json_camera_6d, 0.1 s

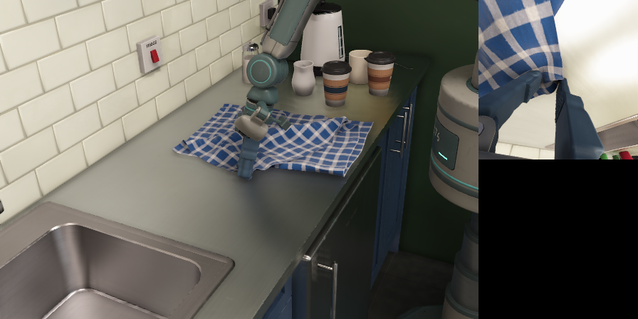R 13 29 1266, -20 92 35, 2 36 -93, 31. Camera 1564, -5 -87 -48
{"arm": {"position": [0.013, 0.029, 1.266], "rotation": [0.979, 0.183, 0.090, 0.019, 0.356, -0.934], "gripper": 0.031}}

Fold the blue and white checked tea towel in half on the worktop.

{"arm": {"position": [0.013, 0.031, 1.270], "rotation": [0.979, 0.184, 0.089, 0.020, 0.350, -0.937], "gripper": 0.031}}
